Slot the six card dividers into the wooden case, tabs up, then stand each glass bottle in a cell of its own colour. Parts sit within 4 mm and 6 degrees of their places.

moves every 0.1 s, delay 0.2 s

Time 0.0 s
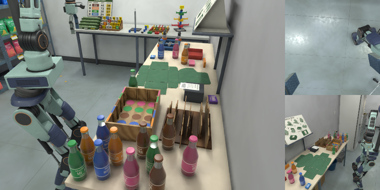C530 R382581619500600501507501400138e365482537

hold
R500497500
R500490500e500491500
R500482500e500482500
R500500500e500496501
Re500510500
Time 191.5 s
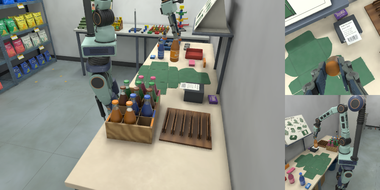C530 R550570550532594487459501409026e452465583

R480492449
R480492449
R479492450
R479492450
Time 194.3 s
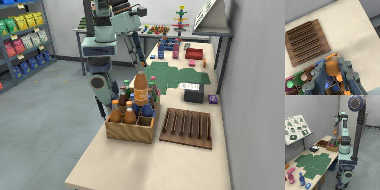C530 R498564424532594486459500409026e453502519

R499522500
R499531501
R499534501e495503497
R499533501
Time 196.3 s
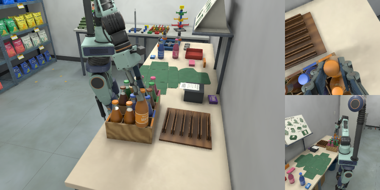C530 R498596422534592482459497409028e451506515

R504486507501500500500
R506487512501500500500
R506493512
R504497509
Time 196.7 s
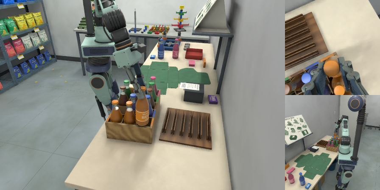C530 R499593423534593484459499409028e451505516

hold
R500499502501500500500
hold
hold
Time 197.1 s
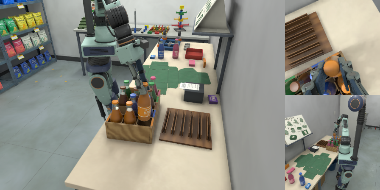C530 R501592427534593484459499409028e451502519

R501500500499500499500
R501503500498500499500
R500507500
R500511500
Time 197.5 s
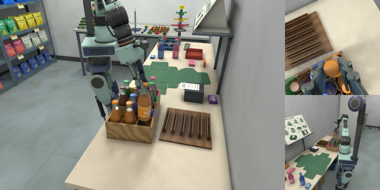C530 R501592427534593484459500409028e451502518

R500513500
R500514500
R500514500
R499517501
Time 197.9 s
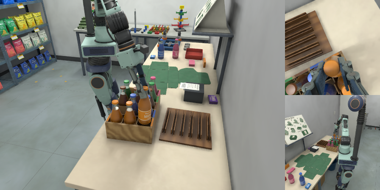C530 R501597427534592484459499409028e451503518

R499521500
R500525500
R500525500
R500523501
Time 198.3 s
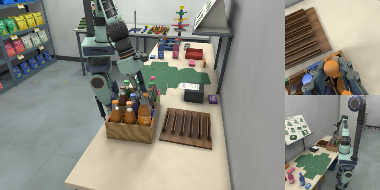C530 R501605427534592483459499409028e451506515

R500516501
R499510501
R499504500
hold
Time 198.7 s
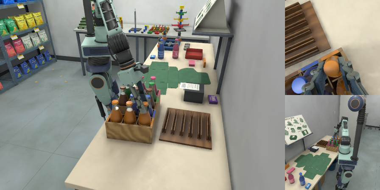C530 R501615427534592484459499409028e452511513

hold
R499503500500501501510
R499502500500501501509
R499500500
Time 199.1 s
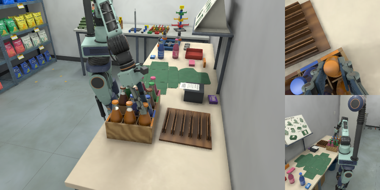C530 R502616427535592483459499409028e452511512

R500498500
R500496501
R501494500
R500490500
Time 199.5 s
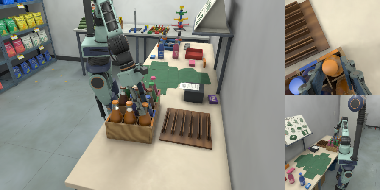C530 R501616427534593483458499409037e452511513

R500486500500500500508
R500478500
R501473503
R503474519
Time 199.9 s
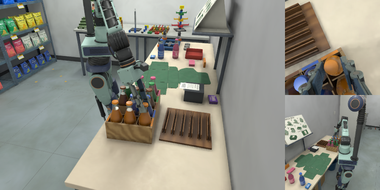C530 R501612427534593483458499409037e452509514

R506480536501499501500
R508488547
R509497552501500502500
R509501555502500503500
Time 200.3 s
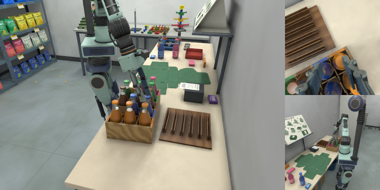C530 R502601435534593483459499409045e451498521

R509500555503500504500
R509500554503500504500
R509500554502500504500
R509501554502500503500
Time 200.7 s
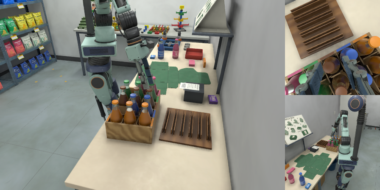C530 R507600459530594485458499409045e454485535

R509500555503500503500
R509500554503500504500
R509500554502499504500
R509501554502499504500
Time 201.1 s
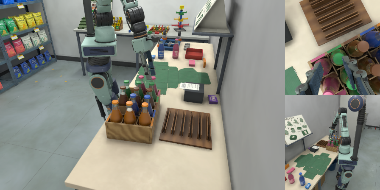C530 R511601483526596487458499409045e457477548

R509501554503500504500
R509501554503500504500
R508500553502500504500
R509500554502500504500
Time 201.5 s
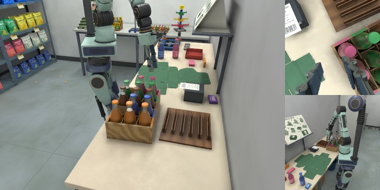C530 R515601507520597490459499409045e459471561

R510500555502500503500
R509500554503500503500
R508500554503500504500
R509501554502500504500
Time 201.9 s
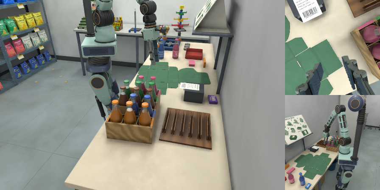C530 R519601531515599492458499409045e460468572

R510501554502500503500
R509500554503500503500
R509500554503500503500
R509500554502500504500
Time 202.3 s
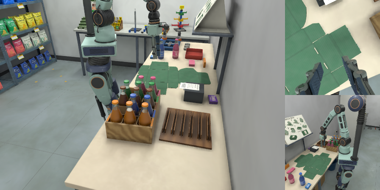C530 R523601552510599494458499409045e461467580

R509501554502500504500
R509501554503500503500
R509500554503500503500e515503506
R509500554503500503500
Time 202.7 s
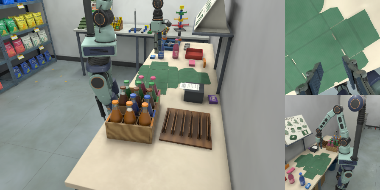C530 R527601579504600497458499409045e464468585

R510501554502500503500
R510501555502500503500
R509500554503499503500
R509500553503500504500
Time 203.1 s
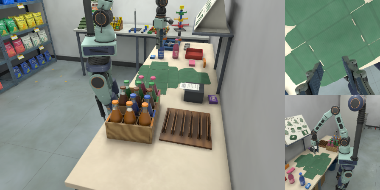C530 R532601603499600500458499409045e472470589

R509500554502500504500
R509501554502500503500
R508500555503500503500
R509500553503500503500
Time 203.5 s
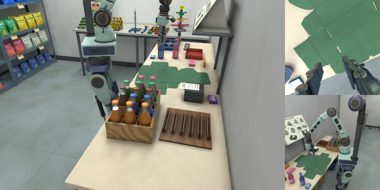C530 R536601627493600502458499409045e481474596

R510501554502500503500
R509501555502500503500
R509500555502500503500e521522521
R509500553502500503500
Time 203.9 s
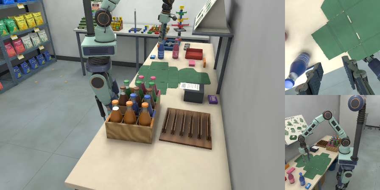C530 R540602651488599505458500409045e490481605

R509501552503500503500
R507501547
R506501538501500501500
R504503524501500500500
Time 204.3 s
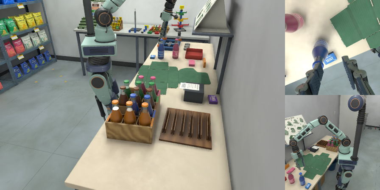C530 R543602672483598507459499409045e499492616

R503507512
R501505504
hold
hold
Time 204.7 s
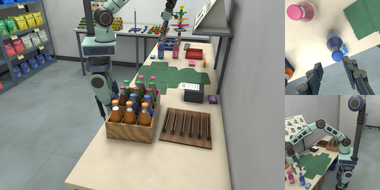C530 R546603686481598508459500409045e502499623

hold
R497499496
R494499492
R494499491
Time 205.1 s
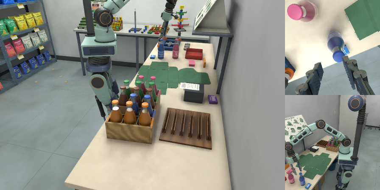C530 R546604687482598509459501409045e502499623

R496499494
R498500497
hold
hold
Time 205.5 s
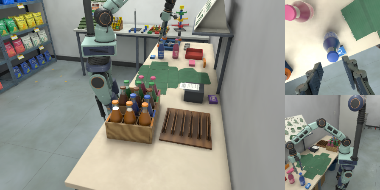C530 R543603683482598509459501409045e501496621

R500509500
R499518500500500501500
R499522500
R500520500
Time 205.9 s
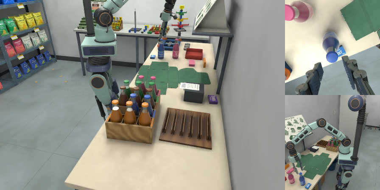C530 R543605683482598509459501409045e501496621

R500516500
R500511500500500500469
R500505500
R500502500
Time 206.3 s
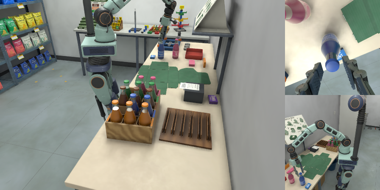C530 R543613683481598509459500409045e504500623

R500501500
hold
hold
hold
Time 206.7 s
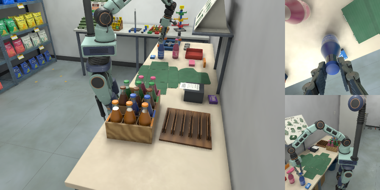C530 R543615683481598509459500409026e504501623

hold
R500487500
R500472500
R500455500
R500446497
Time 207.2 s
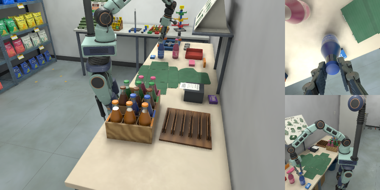C530 R543612683481598509459500409026e504500623

R499446488e484476482
R496453476
R494464462
R492475453500500500500
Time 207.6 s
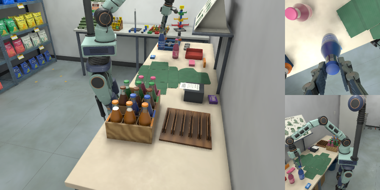C530 R543592681481598509459500409026e497491618

R491486449
R492492446
R491493445
R491493446
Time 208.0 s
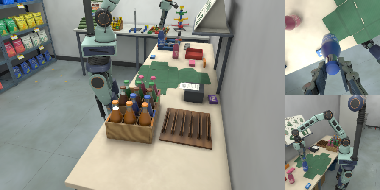C530 R539581659482598510458501409026e488479606

R491493446
R491493445
R490493445
R490493446
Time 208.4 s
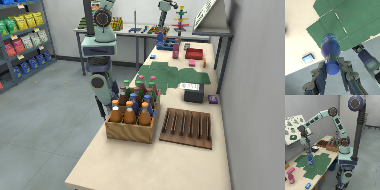C530 R535578635482598510459501409026e477472596

R490493446
R489493446
R488493446
R488492446
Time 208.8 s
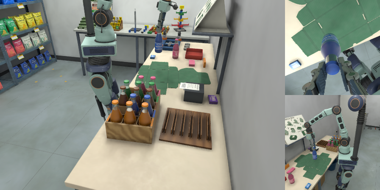C530 R531576614482598510459501409026e467468590

R487492447
R487493447
R487493447
R486493447
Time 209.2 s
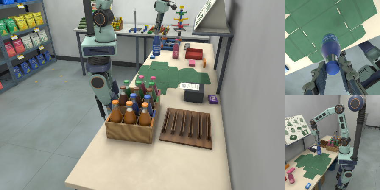C530 R525573587482598509459501409026e459466587

R485493447
R485493447
R485493448
R484493448
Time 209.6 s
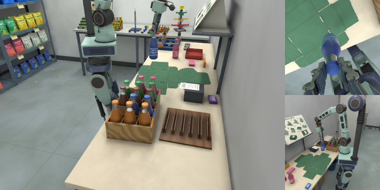C530 R518570564482598509459501409026e456465584

R484493448
R483493448
R483493448
R482493448
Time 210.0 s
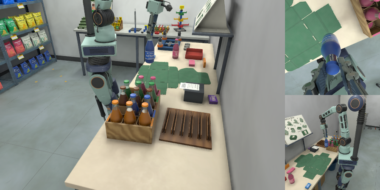C530 R511567541482598509459501409026e456466580

R481493449500500501500e505505480
R481493449
R481493449499500500500
R481493450
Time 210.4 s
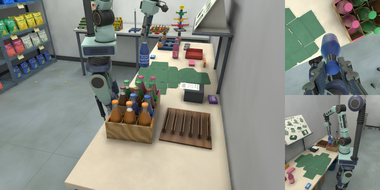C530 R502565518481598510459501409026e458467573

R480493450
R479493449
R479493450
R479493450
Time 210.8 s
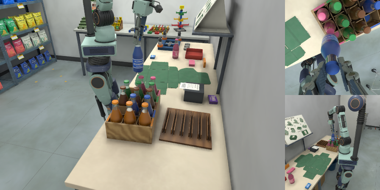C530 R494562495481598509459501409026e461471562

R479493449
R479494450
R478496451
R479502452
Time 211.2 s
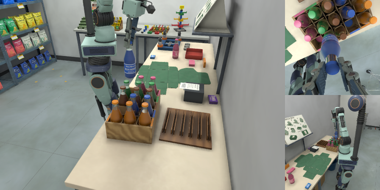C530 R484559473481598509459501409026e464478549

R482517457
R486531466
R492536480
R496534492
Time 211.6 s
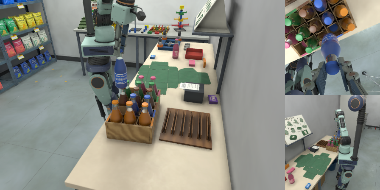C530 R475564453481598509459500409026e464490533

R499526498
R500516500
R501507501
hold
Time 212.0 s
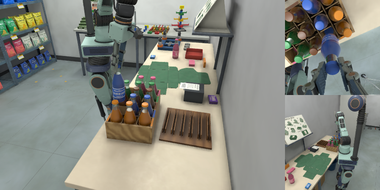C530 R473578449481598508459500409026e465495527

hold
hold
R500508500
R500517500
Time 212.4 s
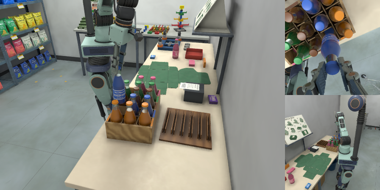C530 R473579449481598508459500409026e465496527

R500523500
R500523501
R500524501
R500525500
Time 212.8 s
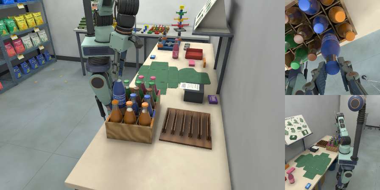C530 R473587449481598508459500409026e466497526

R500531500
R500535501
R500533501
R500526500
